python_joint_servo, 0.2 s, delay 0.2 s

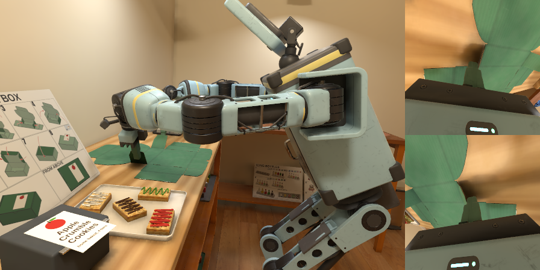R joints 119 31 -94 69 -72 73 -145, 633 -162 45, 0 36 -93, 0 -93 -36, 0. L joints 111 31 -79 70 98 -80 36, 631 153 46, 0 -37 -93, -1 -93 37, 0. Torso joints 361. Base. Camera 287 994 326, 13 -97 -22, -99 -15 5
right.servo_j([2.077, 0.550, -1.634, 1.205, -1.258, 1.276, -2.539])
right.gripper.move(0.000)
left.servo_j([1.940, 0.533, -1.382, 1.214, 1.707, -1.388, 0.631])
left.gripper.move(0.000)
torso.move(0.361)
base.move(0.000, 0.000, 0.000)

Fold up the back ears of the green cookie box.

right.servo_j([2.115, 0.439, -1.646, 1.180, -1.293, 1.303, -2.439])
left.servo_j([1.982, 0.417, -1.398, 1.173, 1.669, -1.430, 0.723])
